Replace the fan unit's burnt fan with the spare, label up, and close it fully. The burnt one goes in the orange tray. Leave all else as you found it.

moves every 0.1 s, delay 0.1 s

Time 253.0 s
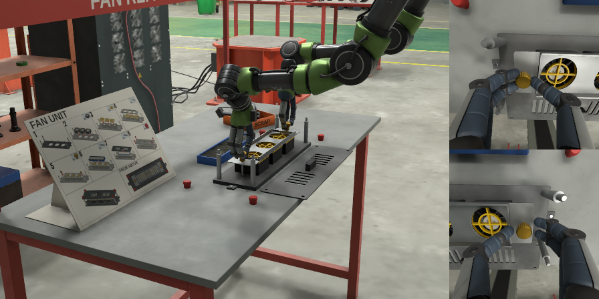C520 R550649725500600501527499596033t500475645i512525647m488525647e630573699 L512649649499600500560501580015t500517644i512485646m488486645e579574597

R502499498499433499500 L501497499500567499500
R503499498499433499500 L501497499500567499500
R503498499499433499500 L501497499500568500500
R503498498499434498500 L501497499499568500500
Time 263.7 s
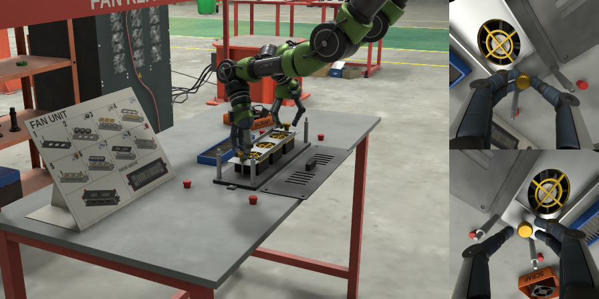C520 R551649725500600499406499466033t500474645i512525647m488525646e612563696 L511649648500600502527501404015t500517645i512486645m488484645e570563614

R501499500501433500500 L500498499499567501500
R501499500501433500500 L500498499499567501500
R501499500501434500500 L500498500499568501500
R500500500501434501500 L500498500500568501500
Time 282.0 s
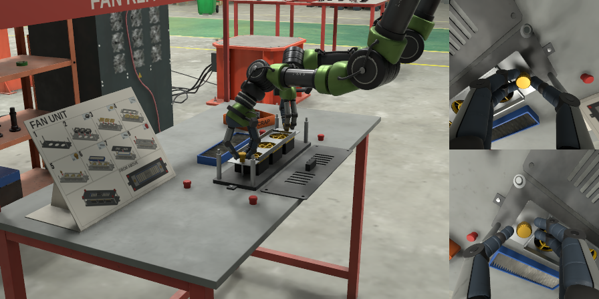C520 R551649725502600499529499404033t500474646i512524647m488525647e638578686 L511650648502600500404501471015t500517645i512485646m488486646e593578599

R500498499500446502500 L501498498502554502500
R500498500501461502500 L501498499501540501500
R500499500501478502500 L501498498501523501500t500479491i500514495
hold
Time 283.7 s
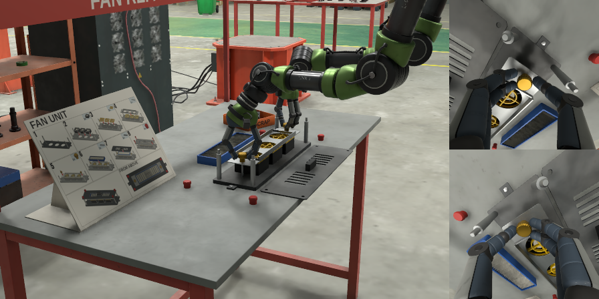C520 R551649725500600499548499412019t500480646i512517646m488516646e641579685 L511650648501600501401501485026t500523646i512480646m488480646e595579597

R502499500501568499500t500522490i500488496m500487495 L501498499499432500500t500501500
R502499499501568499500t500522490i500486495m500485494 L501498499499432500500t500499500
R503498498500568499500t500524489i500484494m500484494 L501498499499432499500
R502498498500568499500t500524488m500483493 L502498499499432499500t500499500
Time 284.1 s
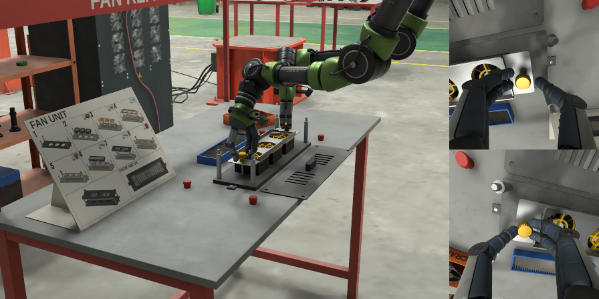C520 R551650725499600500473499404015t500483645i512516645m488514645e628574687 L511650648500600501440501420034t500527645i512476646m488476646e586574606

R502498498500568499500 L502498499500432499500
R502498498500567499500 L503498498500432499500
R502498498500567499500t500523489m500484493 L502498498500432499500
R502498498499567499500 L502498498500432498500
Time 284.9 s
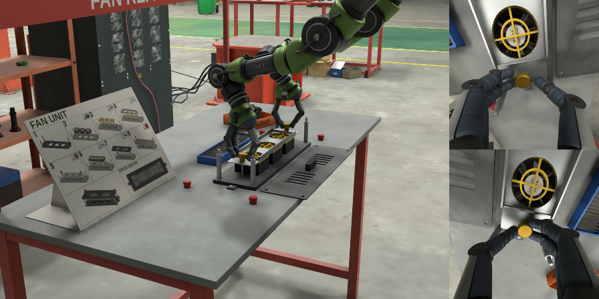C520 R551650725500600500403500526015t500483644i512515645m488514645e609559700 L511650648499600500579501439033t500526645i512475646m488475646e564559615

R501498498500567500500 L502498499501432499500
R500498498499568500500 L502499499501432499500
R500498498499568500500 L501499500501432500500
R500498498499568500500 L501499500501432500500
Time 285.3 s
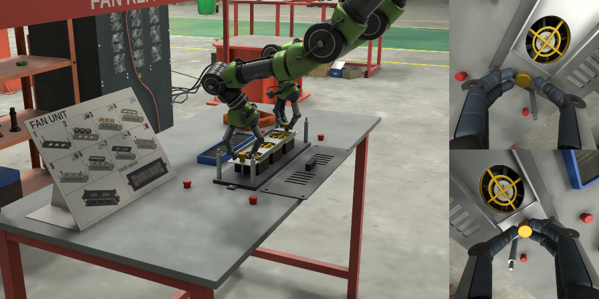C520 R551650725500600501449499586015t500483644i512515645m488514645e615563703 L511650648500600499599501512033t500526645i512475646m488475646e566563607

R500498499499567501500 L501499500502432500500
R500498499499567501500 L501499500502432500500
R500498499499567501500 L501499500501432500500
R500499499500568501500 L500499500501432500500
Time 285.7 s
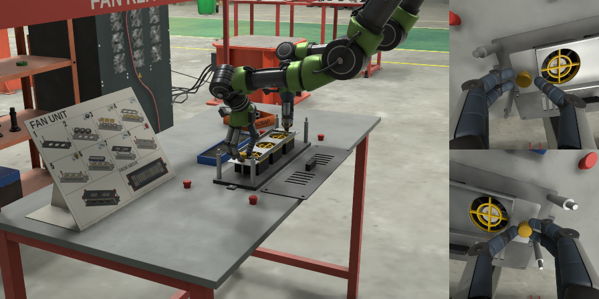C520 R551650724501600501523499597015t500483644i512515645m488514645e628572700 L511650648500600499562501578033t500526645i512475646m488475646e576572599

R500499500500568501500 L500499500501432501500
R500498500500566501500 L500499500501434501500
R501498500500559501500 L501499500501441502500
R501498500500548501500 L500499500501452502500
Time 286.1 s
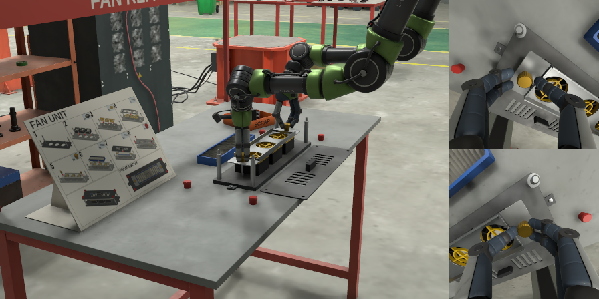C520 R550650724501600500585499553015t500483644i512515645m488514645e640578693 L511650648502600499490501599033t500526645i512475646m488475646e589578593

R501498500500531502500 L500499501501469502500
R501498500500516501500
hold
hold
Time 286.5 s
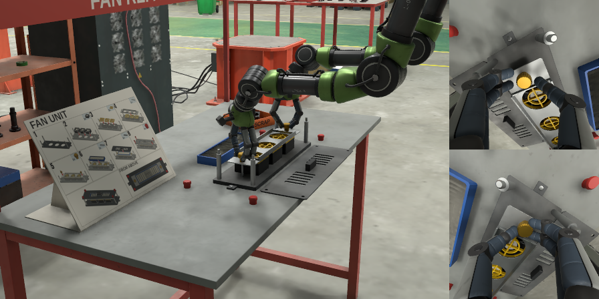C520 R550650725500600500599500513015t500483644i512515646m488514645e645580689 L511650648501600501449500586033t500526645i512475646m488475646e595580592

hold
hold
R501498499500496501500t500512496i500492497m500491497 L502499499500504500500t500493500i500507500m500507500
R501498499500489501500t500501500i500499500m500499500 L502499499500509500500t500498500i500501500m500501500
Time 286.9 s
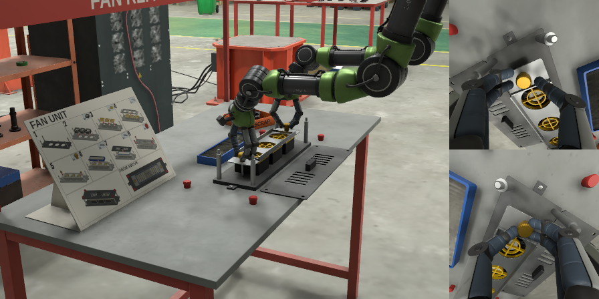C520 R550650725500600500599500513015t500483645i512516646m488514645e645580689 L511650648500600501449500586031t500525645i512476646m488476646e595580591

R501498499500474500500t500499500i500501500m500501500 L502499499500522500500t500490497i500507498m500508498
R501499499500459500500t500498500i500503500m500503500 L501499500500535500500t500496500i500504500m500504500
R501499499500445500500t500497500i500503500m500504500 L500499500500545500500t500500501i500503501
R501499499500438500500t500495500i500506500m500507500 L501500499500550500500t500503501i500502501m500502501
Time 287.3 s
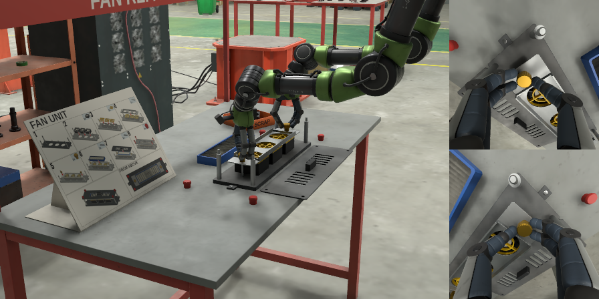C520 R551649724501600500591499542020t500480645i512518646m488516646e642579691 L511649649500600500472500596021t500520645i512482646m488482646e593579592

R501499499499435500500t500494500m500507501 L501500499500552500500i500503501m500503501
R502499499499434500500t500496500 L502499499501553500500t500491497i500505498m500505498
R502499499499433500500i500502500 L501498500501554500500t500481493i500512496m500511496
R502498499499433500500 L501498500500554500500t500473488i500518492m500517492
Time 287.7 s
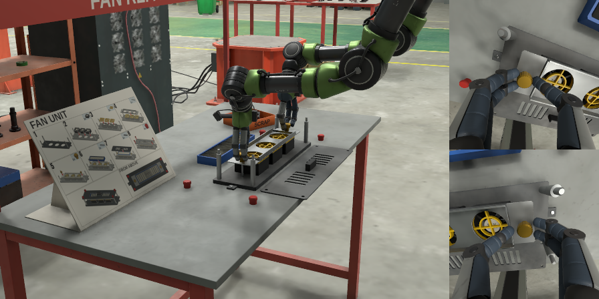C520 R551650725500600501538499592031t500475645i512523646m488523647e632574698 L511650648499600500531500595018t500520645i512484646m488485646e584576595

R502498498499433499500m500501500 L501498499500553500500i500519492
R502498498499433499500 L501498499500553499500i500520491m500516493
R502498498500433499500 L501498499500553499500
R502498498500434499500i500501500 L501498499500553499500
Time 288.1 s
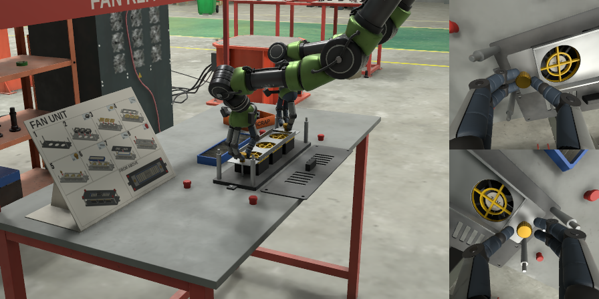C520 R551650725499600500463499593032t500475645i512524646m488524647e619566703 L512650648499600500580500560015t500517644i512484646m488486645e574570600

R503498499500434499500 L501497499500553500500t500479491i500518493m500514495
R503498499500434499500 L502497499500553500500t500477489i500520491m500516493
R503499500500433499500 L502497499499554500500
R502498499501433499500 L502498499499554500500
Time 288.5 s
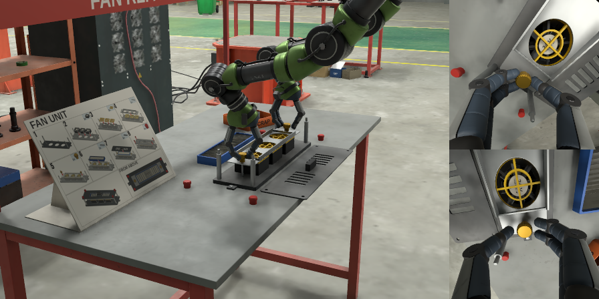C520 R551650725499600499409499542033t500475645i512525646m488524647e610560702 L511650648500600501600500503015t500517644i512484646m488487645e566563607

R502499499501433499500 L502498499499554500500t500482493i500516494m500512496
R502499499501433500500 L502498498500553500500m500512495
R502499500501433500500 L502498498500553500500t500483493i500515494m500511496
R502499500501433500500 L502498499500553500500t500480492i500517493m500513495
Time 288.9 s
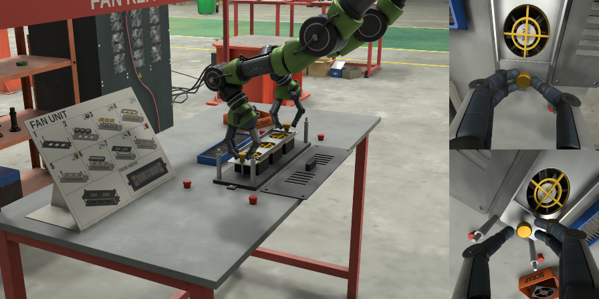C520 R551650725499600499406499467033t500475645i512525646m488524647e611563696 L511650648500600501583501445015t500517644i512484646m488486645e564559613

R502498500501434500500 L502498499499554500500t500483493i500516494m500511496
R501498500501434500500 L502498499499554500500t500481491i500518492m500514494
R501499499501433500500 L502498499499554501500t500479490i500520491m500516493
R501499499501433501500 L502498499500554501500t500478490i500521491m500516493
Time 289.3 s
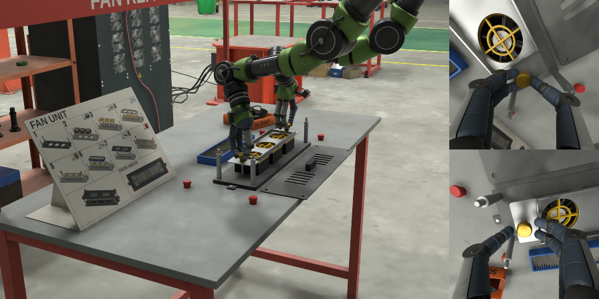C520 R551649725500600499454499411033t500475645i512525646m488524647e623571689 L511650648500600501536500407015t500516644i512483646m488486645e568562615

R502499500501433501500 L502498499500554501500
R502499500500434501500 L502498499500554501500
R501499500500434501500 L503498499500554501500t500479490
R501499499500435502500 L503498499500553501500
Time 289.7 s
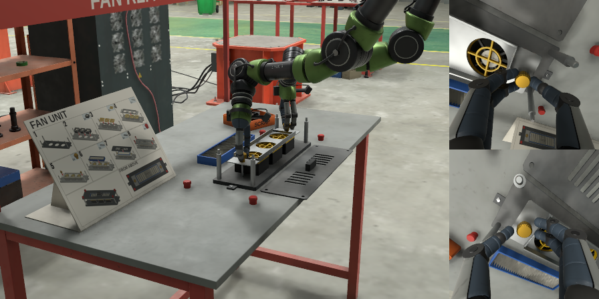C520 R551649725502600499529499404033t500475645i512525646m488524647e636577686 L511650648500600501477501403014t500516644i512483646m488487645e578568612

R500498499500442502500 L503498499499547501500
R500498500500452503500 L503498498499539501500
R500498500500469503500 L503498498500526501500t500480491m500514494
hold
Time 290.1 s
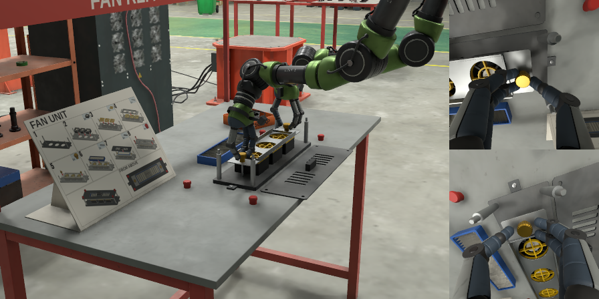C520 R550649725501600500581499441033t500475645i512525646m488524647e645580685 L510650648500600500432500427014t500516644i512483646m488487645e586574606

R501499499500495501500
hold
hold
R502498499500504500500t500504500i500497500m500496500 L503498497500515500500t500481492i500521491
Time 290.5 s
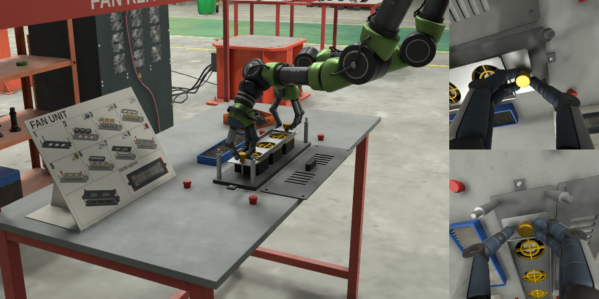C520 R550650725500600500585500448033t500475645i512525646m488524647e646580686 L510650648500600500427500432014t500516644i512483646m488488645e588575605

R502498499500510500500t500510500i500490500m500495500 L503498497500528500500
R502498498500522500500t500507500m500495500 L503498497500537500500
R502499498500535500500i500496500m500495500 L503498497500538500500m500512495
R502499498500548500500t500499500i500496500m500495500 L503498497501537500500t500481492m500511495
